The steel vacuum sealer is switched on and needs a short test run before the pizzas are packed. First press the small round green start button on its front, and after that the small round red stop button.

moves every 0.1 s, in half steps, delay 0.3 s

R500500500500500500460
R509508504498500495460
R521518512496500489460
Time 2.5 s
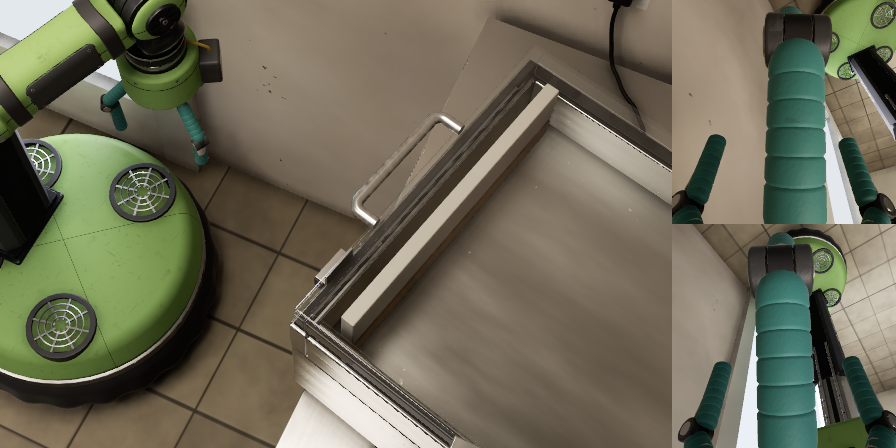C564 R461769411500600500458500409102e402724374 L512747490500600500458500409102e443696493

R543536522492498479460
R561552530487498470460
R576562536483498464460
R580566541483498459466
R581566539483498459500
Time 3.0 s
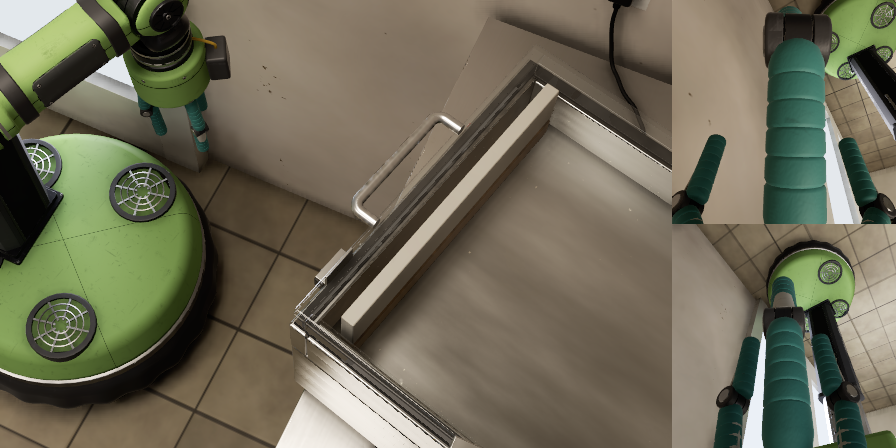C564 R467774413510599495458500409034e405726375 L512747490500600500458500409102e443696493

R581566539484498458500
R582564537484496458500
R583564535484496458500
R584564533483496459500
R585564532483498459500
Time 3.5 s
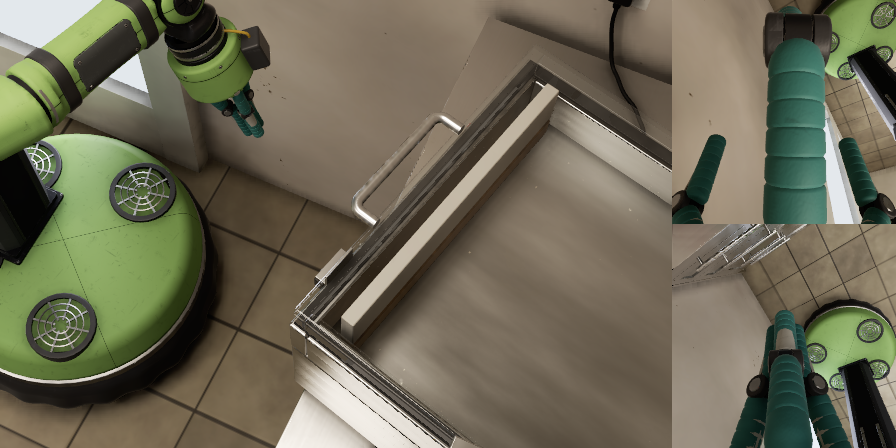C564 R485789422539590483459500409002e414731381 L512747490500600500458500409102e443696493

R585564530484498458500
R586564528484498458500
R589562522484498458500
R590560519484496458500
R585556510483496459500
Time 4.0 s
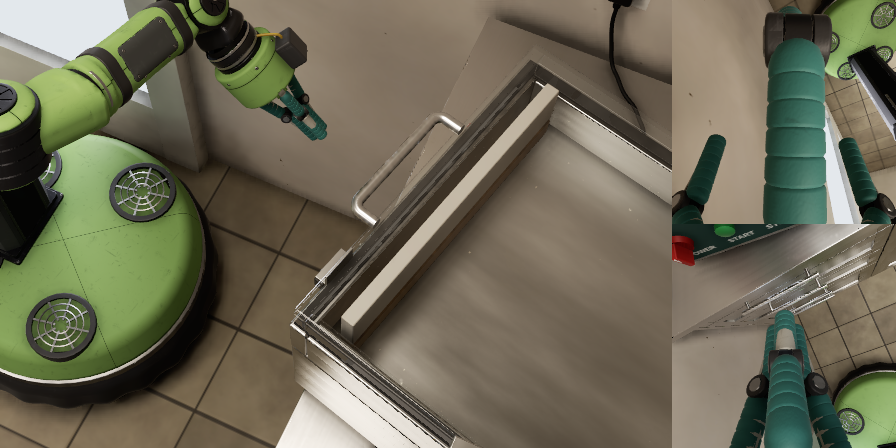C564 R502801428562574474461500408002e423738389 L512747490500600500458500409102e443696493

R577548504485498465500
R561536497488498473500
R547524493492498479500
R528514491495500487500
R514506493497500492500
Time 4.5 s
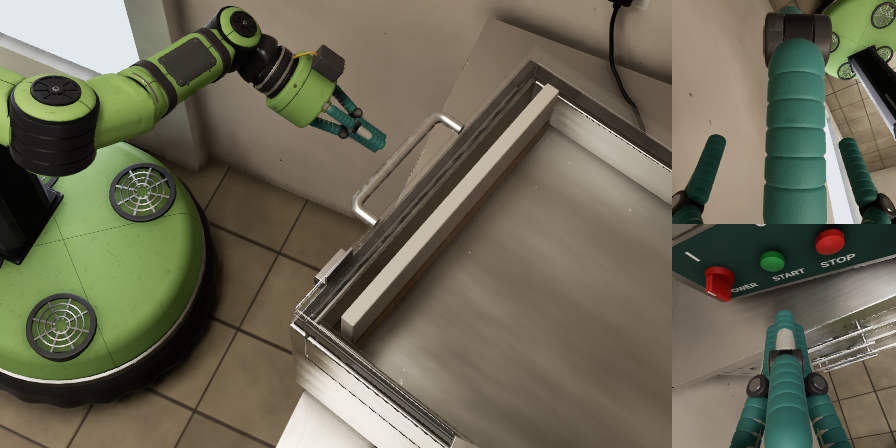C564 R521814431581548468463500407002e433756402 L513747490500600500458500409102e443696493

hold
hold
R503502499
R515510496
R529520493
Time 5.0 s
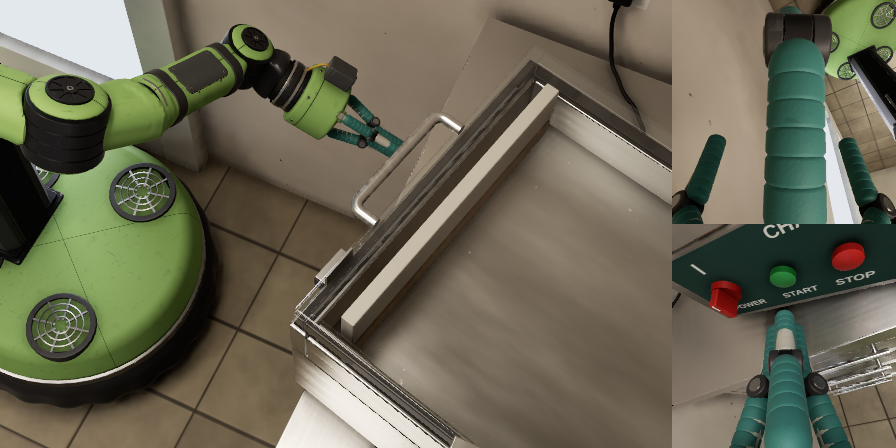C564 R525816430585542467464500407002e433759404 L512747490500600500458500409102e443696493

R545528487
R553530484
R549526483
R540518485
R528510486
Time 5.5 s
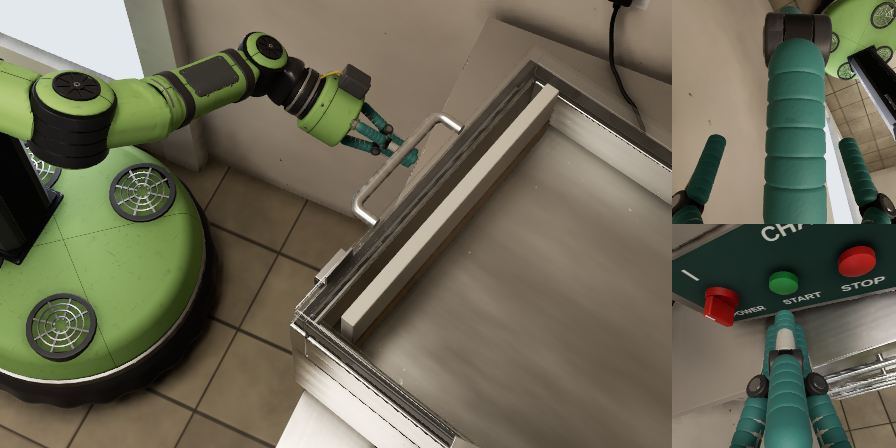C564 R532820428584542467463500407002e434764409 L512747490500600500458500409102e443696493

R521506488
R516502490
R513502491
hold
hold
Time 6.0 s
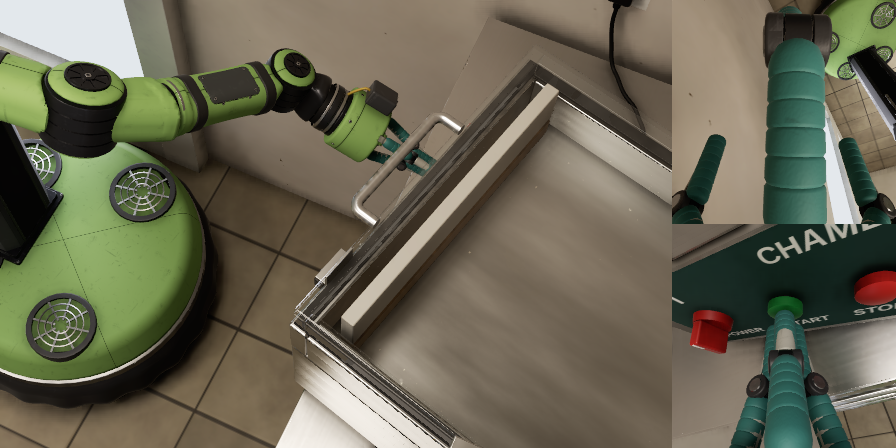C564 R539823425584542467464500407002e435767414 L512747490500600500458500409102e443696493

hold
hold
hold
hold
hold
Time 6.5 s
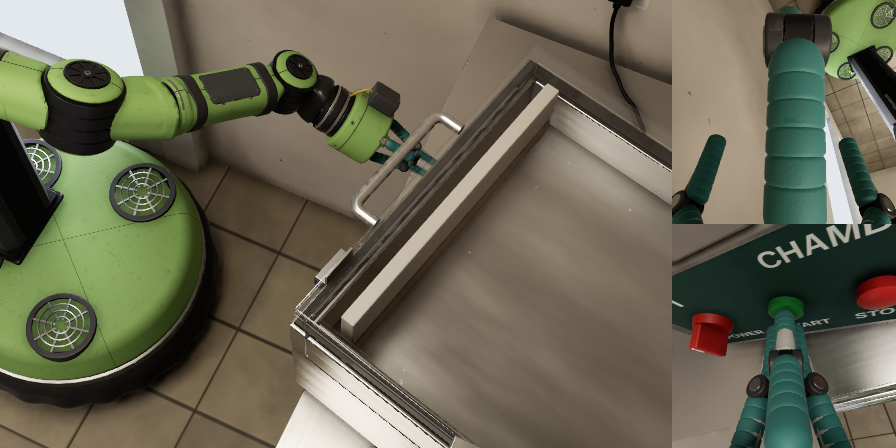C564 R539823425585542467464500407002e435768415 L512747490500600500458500409102e443696493

hold
hold
R492500503
R476498513
R458492510
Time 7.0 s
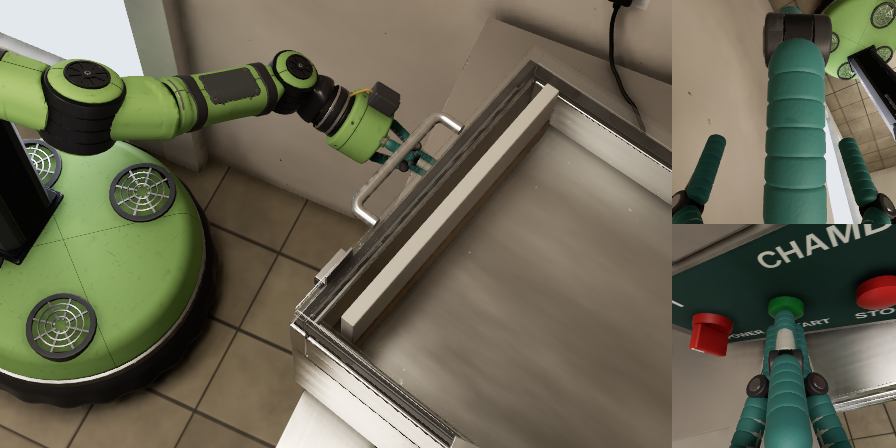C564 R539823425585542467464500407002e435768415 L512747490500600500458500409102e443696493

R449490501
R444490473
R448496455
R465502441
R485510441e486488463
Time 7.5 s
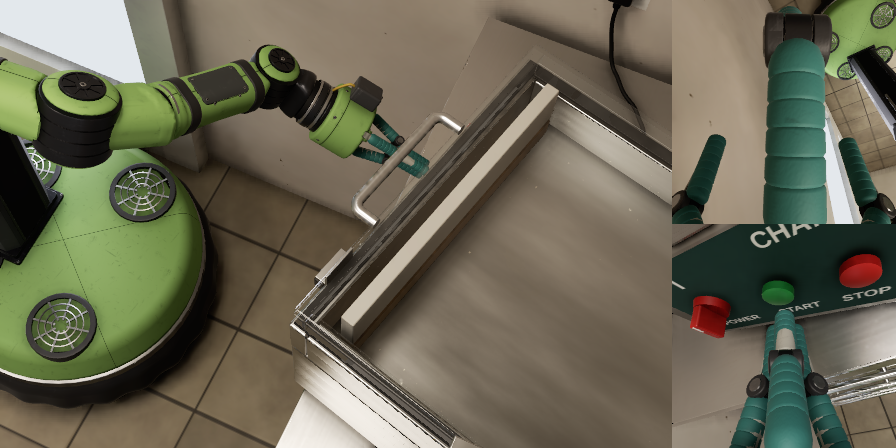C564 R531822426585542467464500407002e434764407 L512747490500600500458500409102e443696493

R506510452
R517506468
R518502480
R515502487
R509502491
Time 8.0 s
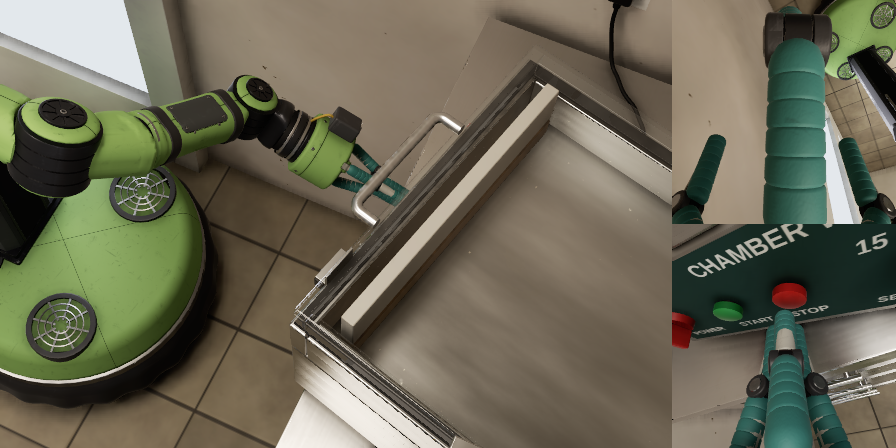C564 R528823414585542467464500407002e431762399 L513747490500600500458500409102e443697493

R504502495
R494500504
R480498515
R463490529
R451482540
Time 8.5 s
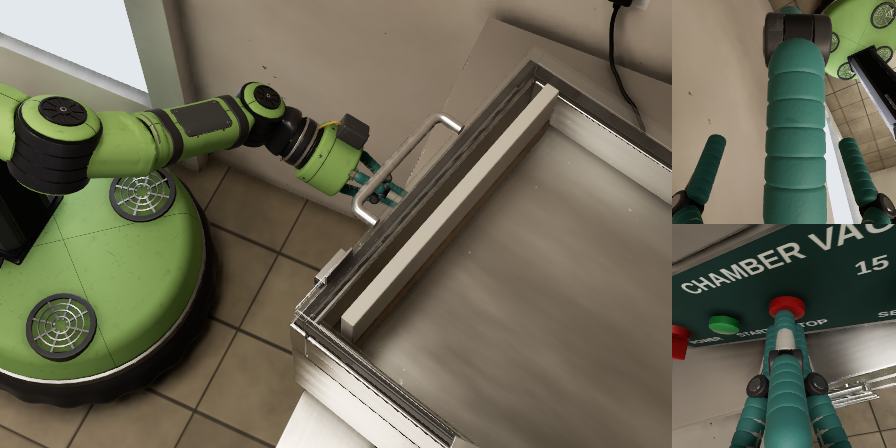C564 R529823413585542467464500407002e431762399 L512747490500600500458500409102e443697493

R462482531
R479490517
hold
hold
hold
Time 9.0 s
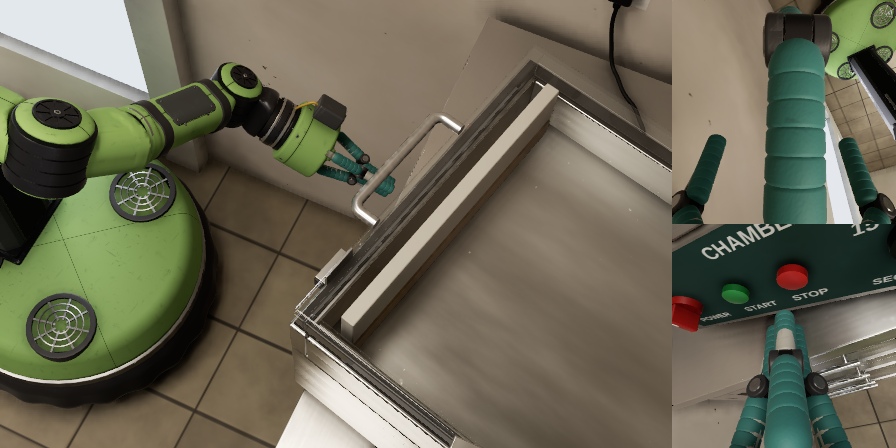C564 R521820419585542467464500407002e430759397 L512747490500600500458500409102e443697493

hold
hold
R499498502
R499500502
R501500503
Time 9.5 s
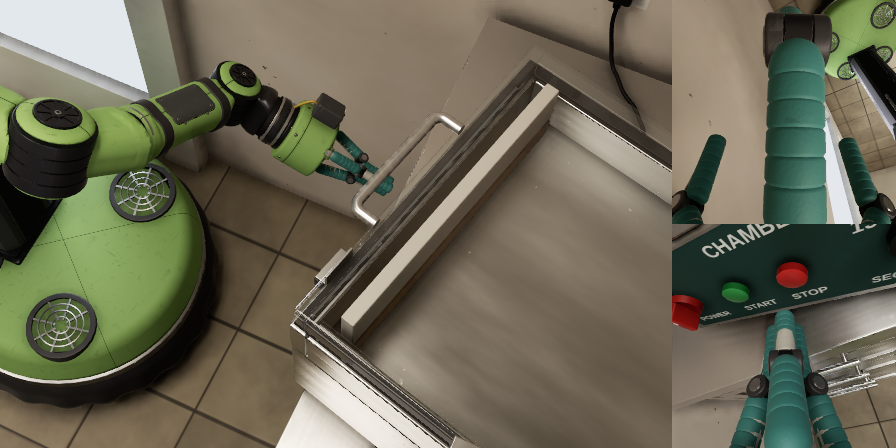C564 R521820419585542467464500407002e430759397 L512747490500600500458500409102e443697493

hold
hold
hold
R480490506500500500540
R458480516500500500540
R429464527500500500540
